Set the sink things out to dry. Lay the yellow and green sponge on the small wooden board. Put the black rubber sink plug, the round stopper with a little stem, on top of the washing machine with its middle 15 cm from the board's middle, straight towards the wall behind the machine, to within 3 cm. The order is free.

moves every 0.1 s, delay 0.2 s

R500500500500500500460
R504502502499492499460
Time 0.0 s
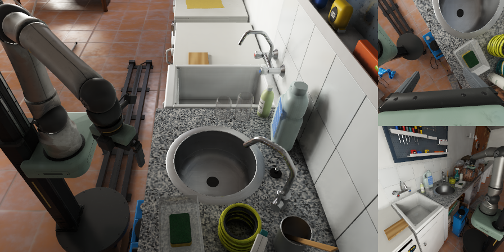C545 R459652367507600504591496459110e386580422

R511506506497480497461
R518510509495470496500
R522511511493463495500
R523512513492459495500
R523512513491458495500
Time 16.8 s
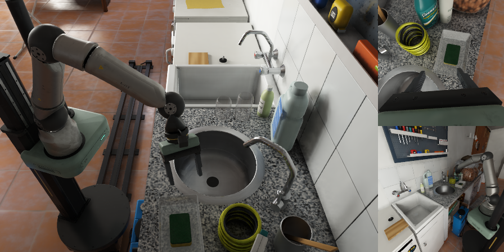C545 R502675363518588456407500463080e412589413

hold
hold
hold
R499502498500501500500
R496511489500504500500
R493521478500508500500
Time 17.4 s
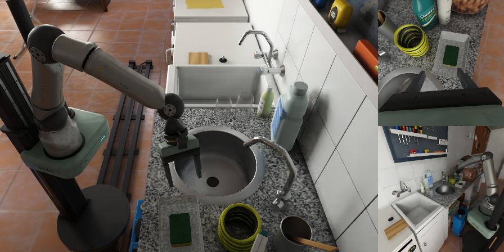C545 R502675363517588455407500464080e411589412

R492531469500511500500
R492537466500512500500
R494541467500513500500
R496543470500512500500
R499539478499507500500
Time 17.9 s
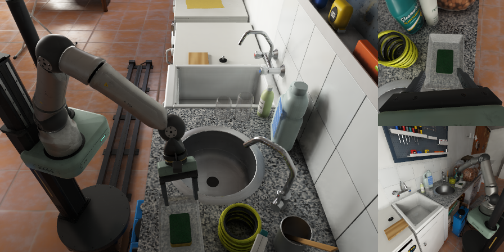C545 R499688350510588453402500479080e418594406

R500532485
R500523492
R500516495
R500508499
hold
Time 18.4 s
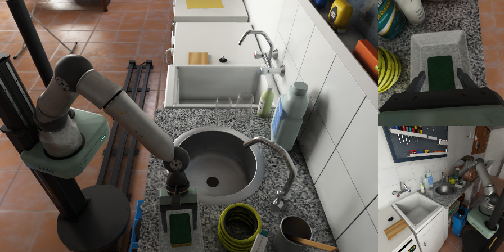C545 R498707339504588452400500490080e429603399

hold
R500499500500500500470
R500500500
hold
hold
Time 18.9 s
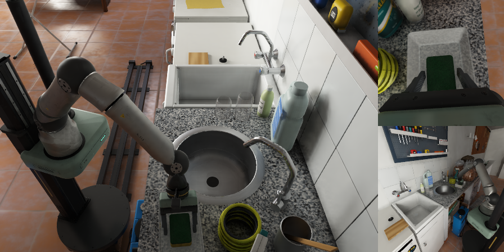C545 R498709339505587452400500490080e430604398

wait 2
R500487504
R499472508500498500500
R499461515500492500500
R499458520500487500500
R499459528500485500500
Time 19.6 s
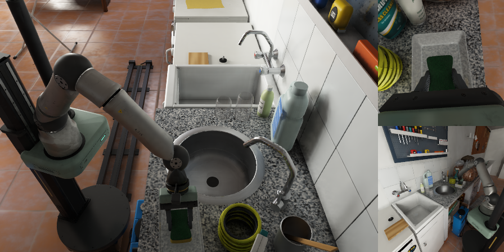C545 R498703341505587452401500489051e427601400

R497464536501484500500
R494472542500484500500
R491480544500485500500
R491487538500487500500
R491491527500491500500
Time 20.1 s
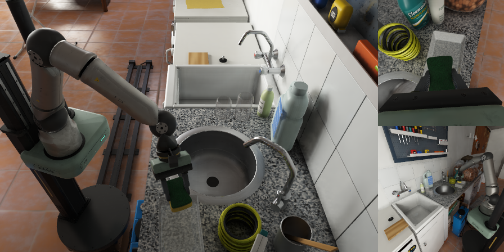C545 R496683357519587455408500462051e410588410

R495496515501495500500
hold
hold
hold
B500501501
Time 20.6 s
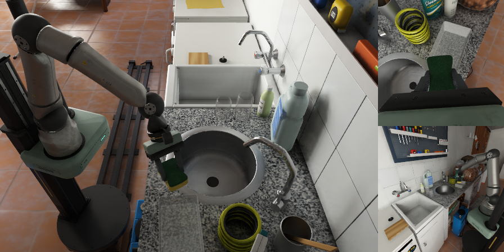C545 R492678370526587459414500448051e401584417

B498505506
B496512515
B494521527
B491529538
B489537547
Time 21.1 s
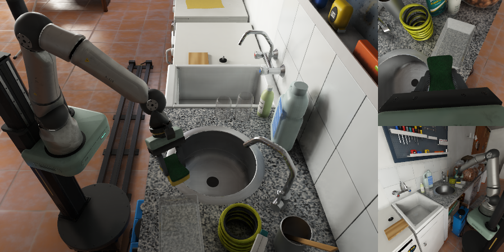C545 R495678378527588460416501446051e402584420

B489545555
B490552563
B491558569
B493562573
B497565575
